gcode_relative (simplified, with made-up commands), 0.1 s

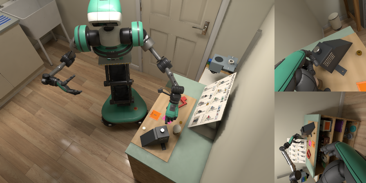R 347 -250 1103, -22 96 16, 71 27 -65, 96, tips 15 -12 123, 21 106 124, 4 106 125, -13 107 122, -28 104 102. L 602 360 990, -2 -7 -100, -95 31 0, 39, tips 16 -7 122, 16 -79 111, 6 -43 75, -10 -40 66, -21 -38 60. Base. Camera 1150 178 2064, -59 0 -81, 5 100 -4

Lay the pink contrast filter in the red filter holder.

T2 G91 G1 X-10.2 Y7.0 Z-10.5 A0.5 B-0.3 C-3.7 S25.9
T2 M100 (thumb) 0.1 -2.1 -1.9
T2 M100 (index) 0.4 3.3 0.4
